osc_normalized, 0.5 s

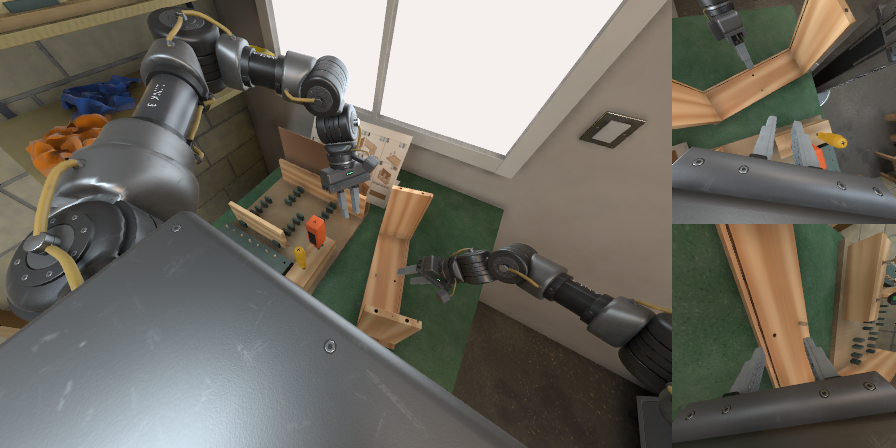R 461 -1 78, -17 60 -78, -23 75 62, 54. L 428 208 302, -25 -37 -89, -89 45 7, 22. Base. Head 34 55. Camera 110 40 761, 47 32 -82, 56 -83 0

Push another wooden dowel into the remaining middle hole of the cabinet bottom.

[0.000, 0.000, 0.000, 0.000, 0.000, 0.000, 0.02, -0.305, 0.653, 0.014, 0.060, -0.011, 0.294, 0.60, 0.000, 0.000, 0.000, 0.000, 0.000]
